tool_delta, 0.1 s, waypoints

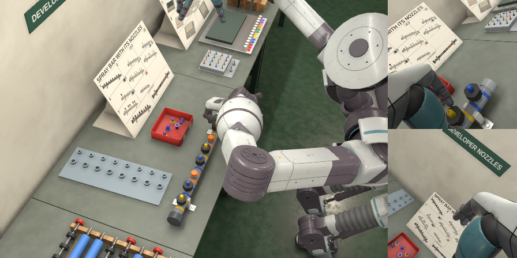R 63 897 1356, 0 100 0, -99 0 10, 119, tips 21 -14 152, 30 130 154, 6 130 155. L 139 1304 1233, 0 100 1, 70 1 -71, 25, tips 22 -26 153, 22 -90 155, 9 -54 93. Base. Camera 1398, 3 73 68, 100 -4 0

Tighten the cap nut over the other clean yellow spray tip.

R500500500t500500500i500500500 L503504455500500500510t499508500i499493500m500500500
